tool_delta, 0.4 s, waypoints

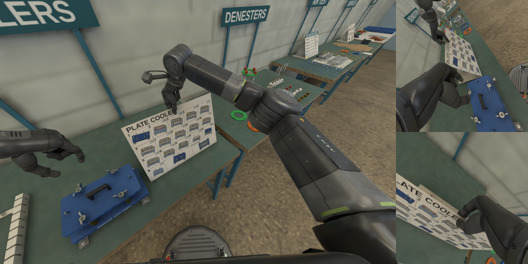R -106 349 463, 13 98 -17, -60 22 77, 0, tips 15 37 124, 24 50 125, 8 49 125, -10 42 56, -22 42 51. L -341 312 177, 1 100 0, -69 1 -73, 25, tips 15 -19 125, 15 -74 125, 7 -43 74, -10 -40 66, -22 -39 59. Base. Head -3 46. Camera 625, 0 72 69, 100 0 0

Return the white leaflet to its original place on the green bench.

R500538514506500500500t502523491i497489495m497491495r499500501l501499501 L499500500500500500499t500500500i500500500m500499499r500500500l500500500 B500500500
